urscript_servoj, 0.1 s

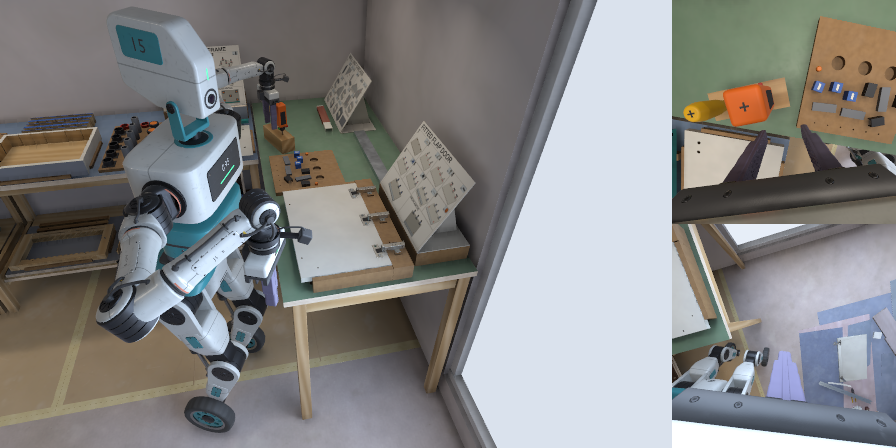R joints 97 68 -68 112 104 -115 47, 378 -340 279, 0 0 -100, 0 -100 0, 0. L joints 81 130 -88 74 -84 87 -14, 14 752 143, -1 0 -100, 67 -74 -1, 62. Torso joints 377. Base. Camera 636 -933 1028, -14 76 -64, 98 19 1
servoj([1.6948, 1.1951, -1.1954, 1.9502, 1.8078, -2.0055, 0.8157]) # right
rq_move(255) # right
servoj([1.4180, 2.2744, -1.5308, 1.2887, -1.4620, 1.5266, -0.2491]) # left
rq_move(132) # left
set_torso([0.377])
set_base([0.000, 0.000, 0.0000])

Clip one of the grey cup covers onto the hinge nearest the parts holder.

servoj([1.6953, 1.1949, -1.1948, 1.9508, 1.8088, -2.0065, 0.8166]) # right
servoj([1.4155, 2.3232, -1.5542, 1.4987, -1.4584, 1.4904, -0.1702]) # left
rq_move(110) # left
set_base([0.000, 0.000, 0.0002])
